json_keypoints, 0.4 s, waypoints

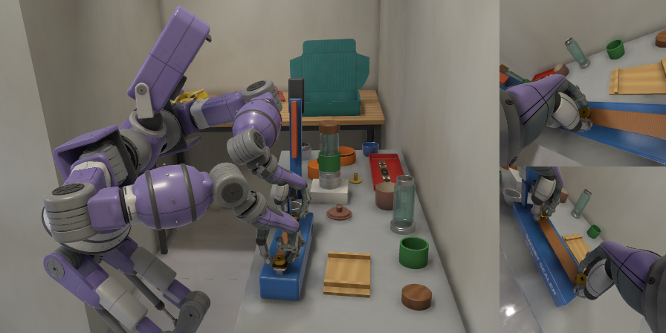R 545 -264 97, -1 0 -100, 78 62 -1, 28, tips 15 25 124, 24 68 126, 6 69 126, -10 41 62. L 524 -65 97, 0 0 -100, -74 -68 0, 29, tips 15 -24 125, 24 -69 126, 7 -68 126, -10 -41 61. Base. Camera 827 -1176 682, -32 87 -37, 95 32 -6
{"right": {"points": [546.7, -263.8, 217.4, 526.6, -279.0, 97.6, 564.3, -249.0, 97.2], "thumb": [14.7, 25.3, 124.2], "index": [24.1, 68.3, 125.6], "middle": [6.1, 68.6, 125.6], "ring": [-10.4, 40.9, 61.7]}, "left": {"points": [524.2, -64.7, 217.1, 506.4, -81.7, 97.1, 542.4, -48.4, 97.1], "thumb": [15.3, -24.3, 125.0], "index": [24.1, -68.6, 125.6], "middle": [6.6, -68.2, 125.7], "ring": [-9.8, -40.9, 61.0]}, "base": [0.0, 0.0, 0.000]}

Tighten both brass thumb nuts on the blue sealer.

{"right": {"points": [546.5, -263.7, 217.9, 538.2, -285.9, 97.9, 554.5, -240.9, 98.0], "thumb": [14.8, 24.9, 124.6], "index": [24.1, 67.8, 125.6], "middle": [5.7, 68.8, 125.5], "ring": [-10.4, 40.4, 64.8]}, "left": {"points": [524.5, -65.5, 216.7, 517.8, -88.1, 96.5, 530.9, -41.7, 96.8], "thumb": [15.3, -25.4, 125.0], "index": [24.1, -68.2, 125.7], "middle": [6.5, -67.8, 125.7], "ring": [-9.9, -40.2, 65.6]}, "base": [0.0, -0.1, 0.000]}
